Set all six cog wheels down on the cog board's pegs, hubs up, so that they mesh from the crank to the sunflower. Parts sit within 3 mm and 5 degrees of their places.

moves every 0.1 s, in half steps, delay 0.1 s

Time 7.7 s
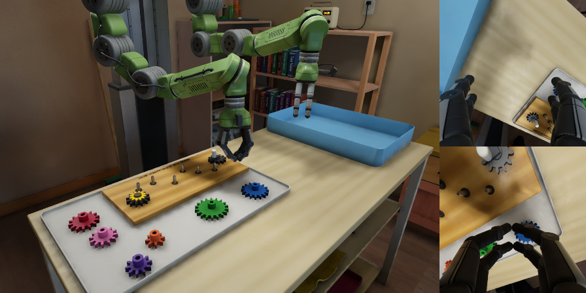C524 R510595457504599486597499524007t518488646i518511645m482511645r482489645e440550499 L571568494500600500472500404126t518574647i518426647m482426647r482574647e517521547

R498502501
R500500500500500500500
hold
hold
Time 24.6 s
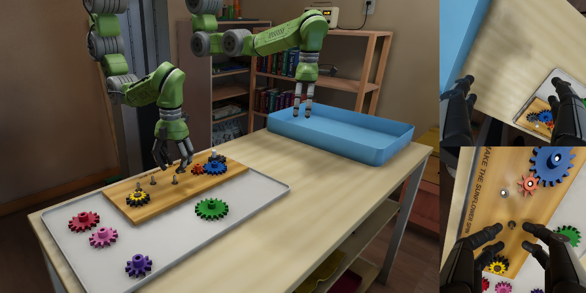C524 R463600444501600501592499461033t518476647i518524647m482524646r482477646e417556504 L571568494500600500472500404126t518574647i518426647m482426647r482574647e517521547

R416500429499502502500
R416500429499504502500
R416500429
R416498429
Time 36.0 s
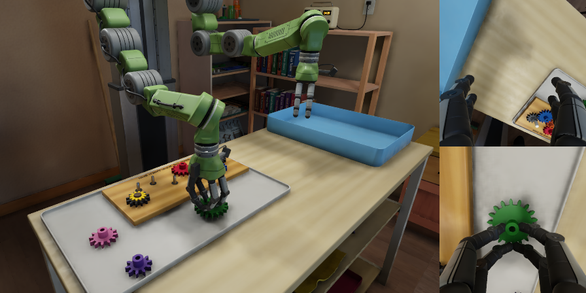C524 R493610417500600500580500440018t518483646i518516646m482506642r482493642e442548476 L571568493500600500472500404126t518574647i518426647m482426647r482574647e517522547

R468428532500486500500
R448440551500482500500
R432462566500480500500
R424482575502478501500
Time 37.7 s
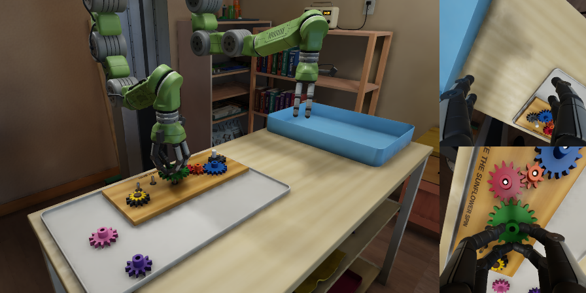C524 R465602444500600500594500465018t518483646i518516646m482506643r482493643e419559503 L571568494500600500472500404126t518574647i518426647m482426647r482574647e517522547

R498516501
R501516502
R499516502
R499516502
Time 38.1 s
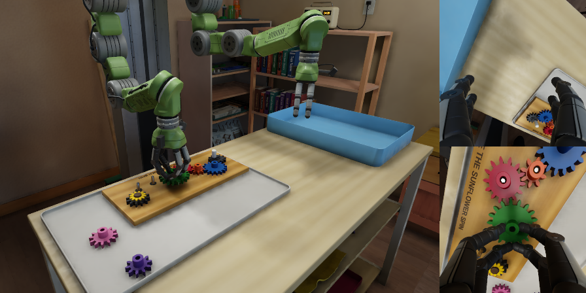C524 R465606444500600500593501464018t518483646i518516646m482506643r482493643e418560503 L571568494500600500472500404126t518574647i518426647m482426647r482574647e517522547

R498516501
R499514502
Rt500508498i500489497m500499500r500501500
R499500502t500505499i500493498m500503501r500497501
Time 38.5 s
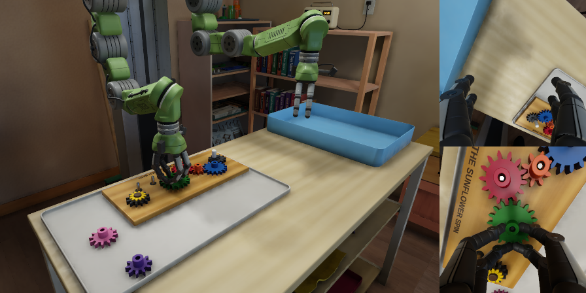C524 R465609444500600500593500464018t518483646i518516646m482506643r482493643e418561503 L571568494500600500472500404126t518574647i518426647m482426647r482574647e517522547

Rt500504499i500494499m500504502r500496502
Rt500505498i500492498m500502501r500498501
Rt500504499i500494498r500501500
Rt500502499i500498499m500499499r500501499
R496500501t500499500i500501500
Rt500499500i500501500m500500499r500499500
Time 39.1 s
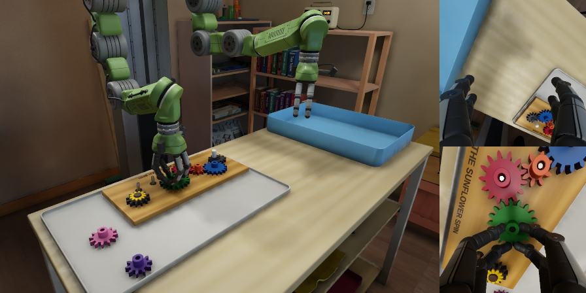C524 R465609444500600500593500464019t518482646i518518646m482509644r482491644e418561504 L571568494500600500472500404126t518574647i518426647m482426647r482574647e517522547

Rt500498500i500502500m500502500r500498500
Rt500497500i500502500m500503500r500497500
R499496502t500494500i500506500m500509501r500491501
R498480501t500494500i500508500m500512502r500489502
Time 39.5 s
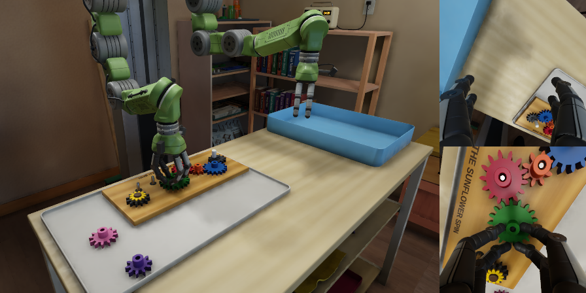C524 R465609444500600500593500464024t518480646i518520646m482511643r482489643e418561504 L571568494500600500472500404126t518574647i518426647m482426647r482574647e517522547

R498464494t500497500i500505500m500511502r500490502
R498462463496492501500i500501500m500507502r500493502
R494468431492484502500m500504501
R493478406490480503500r500497501
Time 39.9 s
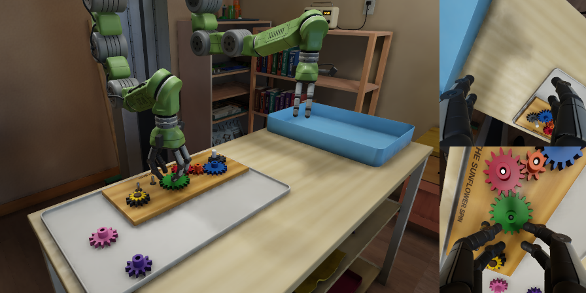C524 R464602436499600498595500470034t518475647i518525646m482523646r482477646e421558498 L571568494500600500472500404126t518574647i518426647m482426647r482574647e517522547

R492488396490478503500
R492494394488476501500
R492496394486476502500
R492496394488476501500
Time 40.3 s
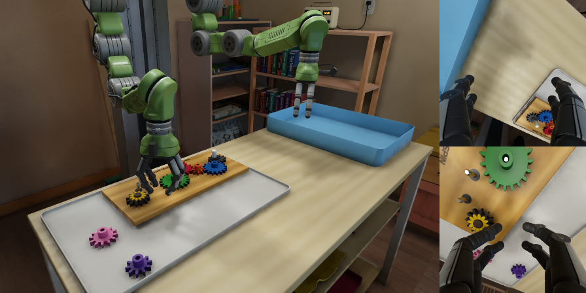C524 R463600413498599490599501487033t518475647i518525646m482524646r482476647e426554485 L571568493500600500472500404126t518574647i518426647m482426647r482574647e517522547

R490494395487476500500
R490496395485476498500
R492498396485476498500
R492498396487476500500
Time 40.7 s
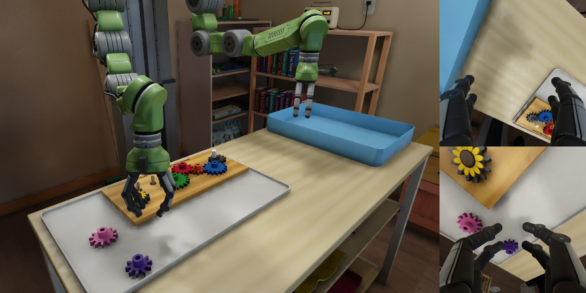C524 R461600389501598481600500505033t518475647i518525646m482524646r482476647e429548471 L571568494500600500472500404126t518574647i518426647m482426647r482574647e517522547

R491500398487476500500
R492508409489480497500
R495516426491484497500
R495518456491490498500
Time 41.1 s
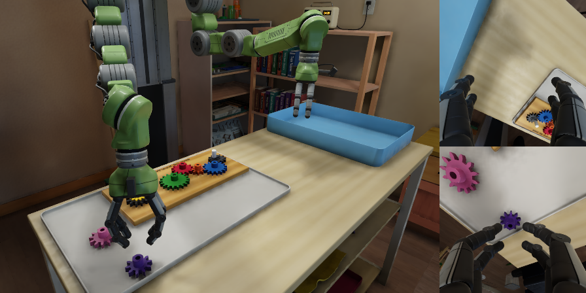C524 R459602368505597476598500521033t518475647i518525646m482524646r482476647e430538457 L571568493500600500472500404126t518574647i518426647m482426647r482574647e517522547

R497516484493494498500
R499510498
hold
hold
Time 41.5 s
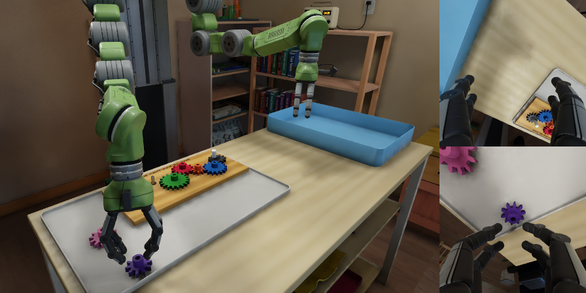C524 R459605366506596473597500523033t518475647i518525646m482524646r482476647e430537455 L571568493500600500472500404126t518574647i518426647m482426647r482574647e517522547

hold
R501510502
R502522501
R502526501
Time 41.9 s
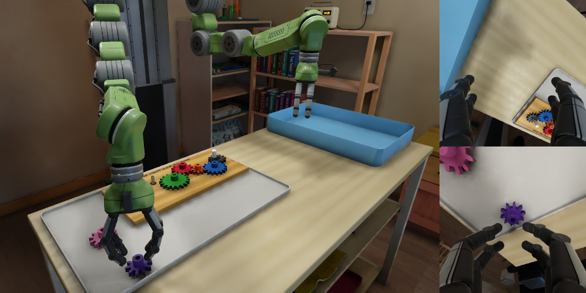C524 R460607365506596473597500523033t518475647i518525646m482524646r482476647e430537455 L571568493500600500472500404126t518574647i518426647m482426647r482574647e517522547

R501526502t501503500i500498500m500498500r500503500
R499522504t501508500i500492500m500493500r500505500
R499514504t500507500i500490500m500491500r500505500
Rt500505500i500496500m500496500r500505500
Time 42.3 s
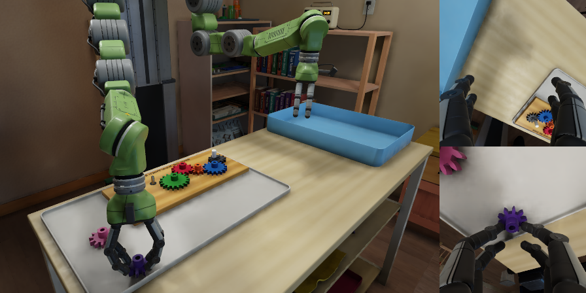C524 R460612365506596473597500523021t519482647i518519646m482518646r482480647e430536454 L571568493500600500472500404126t518574647i518426647m482426647r482574647e517522547

R499498502i500501500m500496500r500505500
Ri500498499m500499500r500501499
Rt500504498i500491497m500494498r500505497
Rt500508497i500486495m500490496r500510496
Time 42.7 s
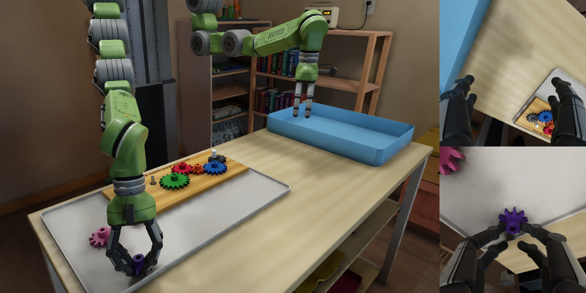C524 R460613365506596473597500523021t519483647i518519646m482515646r482483646e430536454 L571568494500600500472500404126t518574647i518426647m482426647r482574647e517522547

R499496502t500509496i500484495m500488495r500511496
R499482504i500486495m500492497
R498462507500502500500t500510497
R497442518500510500500i500486495r500503499
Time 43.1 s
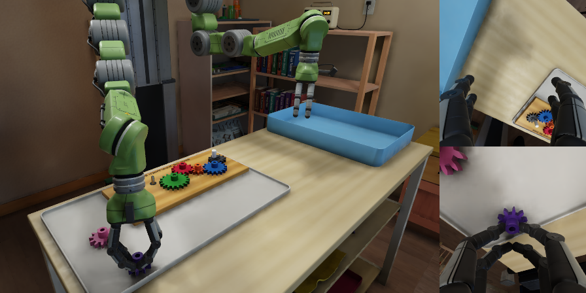C524 R460609366506596473597500523018t519483646i518516646m482506642r482492643e430537455 L571568493500600500472500404126t518574647i518426647m482426647r482574647e517522547

R494430535500520500500
R490436559500526500500
R489450583501530502500
R487468598502530501500
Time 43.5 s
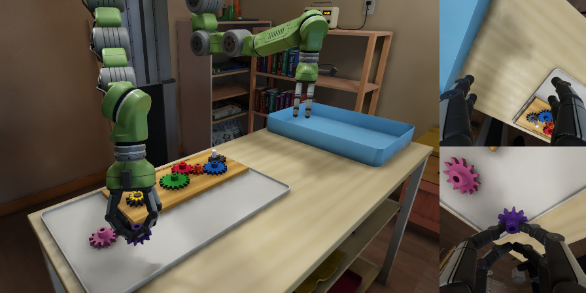C524 R458596377501596472600500505017t519483647i518516646m482506642r482492643e428546467 L571568493500600500472500404126t518574647i518426647m482426647r482574647e517522547

R484484603502532499500
R485496605502532499500
R485500605502532501500
R485502605502532501500
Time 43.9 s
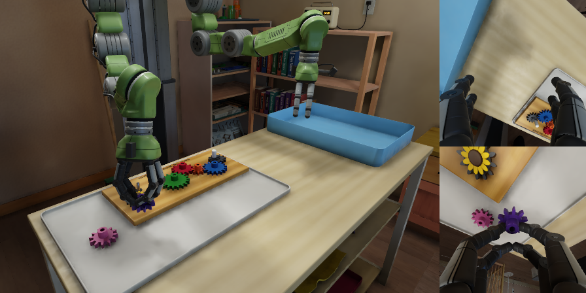C524 R455594397496596472599499484017t519483647i518516646m482506642r482492643e425553480 L571568494500600500472500404126t518574647i518426647m482426647r482574647e517522547

R485502606501532502500
R484502607501532502500
R484500607502532501500
R485504605502532499500
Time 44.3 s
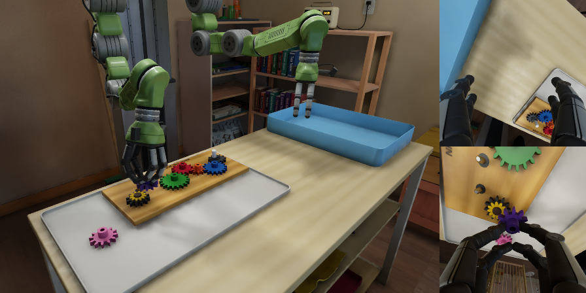C524 R451594420489596474592499461017t519483647i518516646m482506642r482492643e420558497 L571568494500600500472500404126t518574647i518426647m482426647r482574647e517522547

R486508600502530499500
R486514587502526501500
R489520570502520501500
R494522543502514501500
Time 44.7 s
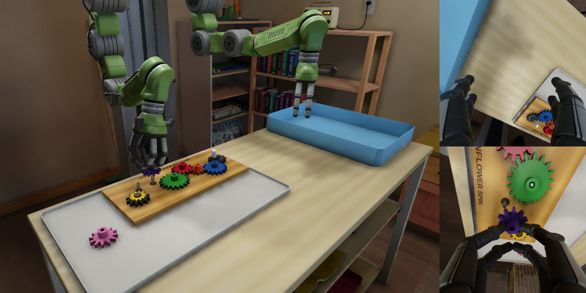C524 R449596440485596477582499443017t519483647i518516646m482506642r482492643e413560510 L571568494500600500472500404126t518574647i518426647m482426647r482574647e517522547

R495520520502508501500
R498512507
hold
hold
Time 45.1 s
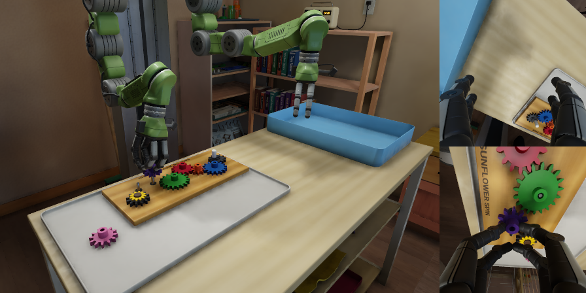C524 R448599444483596478579500439017t519483647i518516646m482506642r482492643e410561513 L571568494500600500472500404126t518574647i518426647m482426647r482574647e517522547

hold
R497504503500502500500
R497508503
R498512501499504498500
R498514501
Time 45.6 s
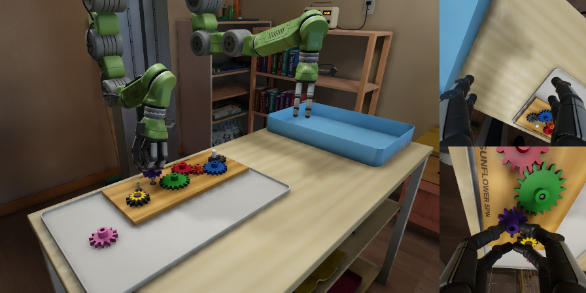C524 R448601444483596479578500437017t519483647i518516646m482506642r482492643e410562514 L571568494500600500472500404126t518574647i518426647m482426647r482574647e517522547

R499516502500502500500
R499516502
R499518502
R498518501
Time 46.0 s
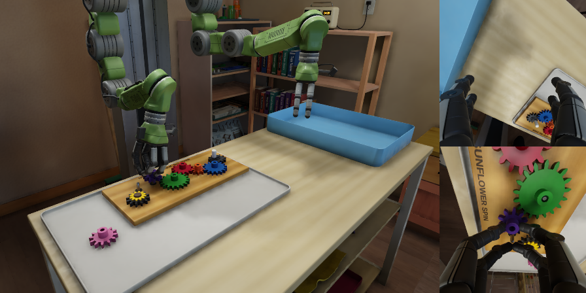C524 R448605444482596479577500437017t518483647i518517646m482506642r482492643e409562514 L571568494500600500472500404126t518574647i518426647m482426647r482574647e517522547

R499516502
R499514502
hold
hold
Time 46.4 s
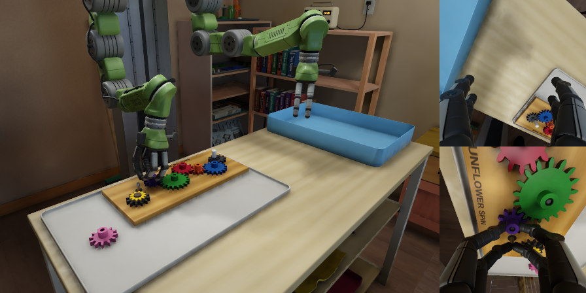C524 R448608444483596479577500437017t518483647i518517646m482506642r482492643e409563515 L571568494500600500472500404126t518574647i518426647m482426647r482574647e517522547

Rt500511496i500487496
hold
Rt500508497i500490497m500498499
Rt500502499i500496499m500499500r500501500
R498500501500502500500t500499500i500500499m500501500r500499500
Rt500498500i500501500r500499500
Rt500498500i500502500m500502500r500498500
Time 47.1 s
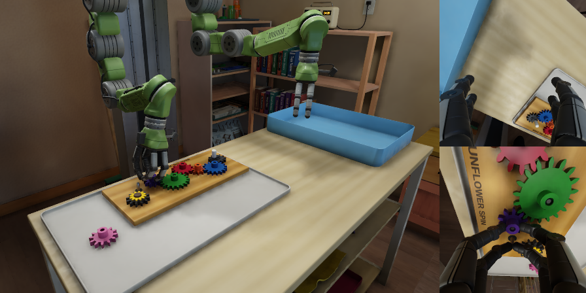C524 R448608444483596479577500436020t518482647i518518646m482506643r482492643e409563515 L571568494500600500472500404126t518574647i518426647m482426647r482574647e517522547

R498498501t500498500i500502500m500503500r500497500
R498496501t500495500i500506500m500509501r500493501
R498484501t500495500i500507501m500513503r500489503
R497470497i500504500m500512503r500489503
R490464474501504498500i500501500m500509502r500492502
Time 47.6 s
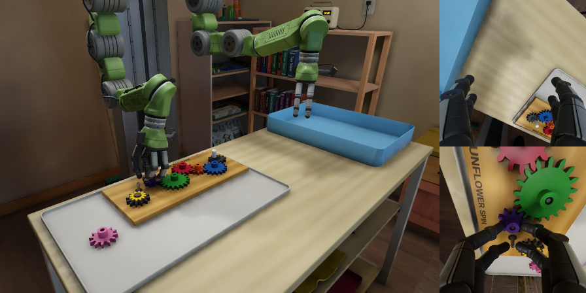C524 R447606444482596479577500436030t518477647i518523646m482514644r482485644e409563514 L571568494500600500472500404126t518574647i518426647m482426647r482574647e517522547

R480466445505510494500m500505501r500495501
R473478422508514493500m500503501
R469490409510514493500m500502501
R466496406510516491500
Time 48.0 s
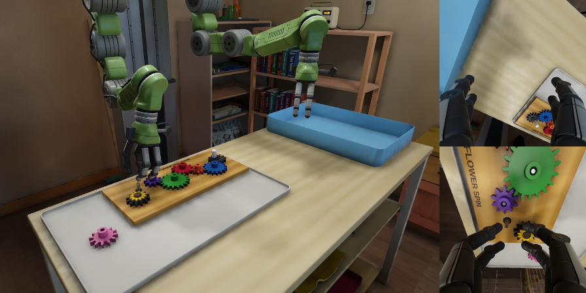C524 R443600431485598485572500430033t518476647i518524646m482523646r482477646e416560502 L571568494500600500472500404126t518574647i518426647m482426647r482574647e517522547

R464498406507516490500
R464498406507516490500r500499500
R467500408507516490500
R467502408505516490500
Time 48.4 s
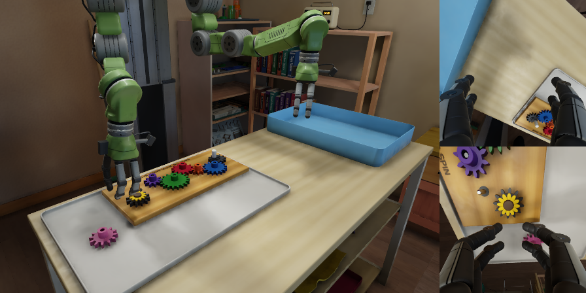C524 R436600410492599494563501422033t518476647i518524646m482524647r482476646e418556483 L571568493500600500472500404126t518574647i518426647m482426647r482574647e517522547

R468506412505514490500
R474514424503512491500
R481520441502510493500
R488520468501506496500
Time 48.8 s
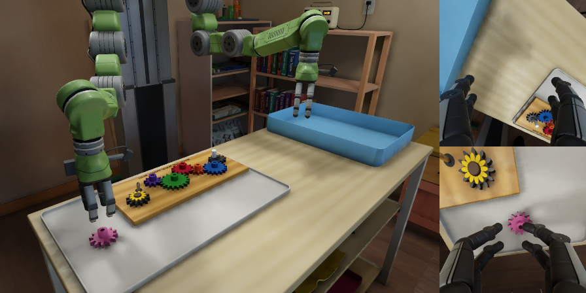C524 R430602393498600500555501417033t518476647i518524646m482524647r482476646e417550469 L571568493500600500472500404126t518574647i518426647m482426647r482574647e517522547

R497516488499504498500
R500508500498502499500
hold
hold
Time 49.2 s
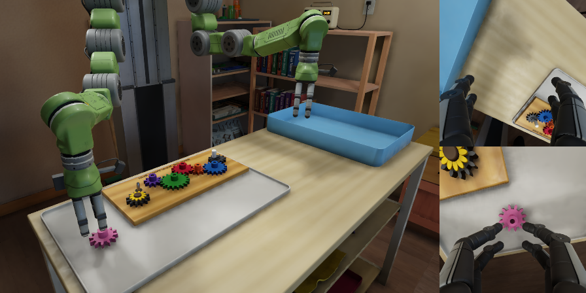C524 R428606388500600501552500415033t518476647i518524646m482524647r482476646e416548465 L571568493500600500472500404126t518574647i518426647m482426647r482574647e517522547

hold
R501510502
R501522502
R501528502
